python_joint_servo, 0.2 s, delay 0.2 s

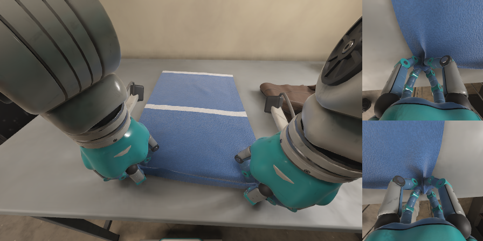R joints 109 18 -130 135 -129 45 113, 249 -127 813, 13 -2 -99, -79 -61 -9, 9, tips 0 -12 118, 11 0 123, 0 11 123, -9 0 123. L joints 84 30 -104 126 -121 70 67, 281 84 813, 13 -1 -99, 59 -80 9, 10, tips 0 13 120, 10 0 123, 0 -10 122, -8 0 122. Torso joints 448. Base. Head 0 43. Camera 159 0 1046, 73 0 -68, 0 -100 0
right.servo_j([1.906, 0.319, -2.269, 2.350, -2.256, 0.792, 1.970])
right.gripper.move(0.009)
right.move_thumb(0.000, -0.012, 0.118)
right.move_index(0.011, 0.000, 0.123)
right.move_middle(0.000, 0.011, 0.123)
right.move_ring(-0.009, 0.000, 0.123)
left.servo_j([1.458, 0.525, -1.808, 2.207, -2.106, 1.219, 1.174])
left.gripper.move(0.010)
left.move_thumb(0.000, 0.013, 0.120)
left.move_index(0.010, 0.000, 0.123)
left.move_middle(0.000, -0.010, 0.122)
left.move_ring(-0.008, 0.000, 0.122)
torso.move(0.448)
base.move(0.000, 0.000, 0.000)
head.move(0.000, 0.750)

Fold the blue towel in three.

right.servo_j([1.927, 0.315, -2.269, 2.360, -2.249, 0.779, 1.979])
right.gripper.move(0.000)
right.move_thumb(0.000, 0.001, 0.110)
right.move_index(-0.023, 0.000, 0.095)
right.move_middle(0.000, -0.023, 0.095)
right.move_ring(0.025, 0.000, 0.094)
left.servo_j([1.468, 0.537, -1.802, 2.219, -2.090, 1.220, 1.168])
left.gripper.move(0.000)
left.move_thumb(0.000, -0.004, 0.108)
left.move_index(-0.023, 0.000, 0.095)
left.move_middle(0.000, 0.023, 0.095)
left.move_ring(0.025, 0.000, 0.094)
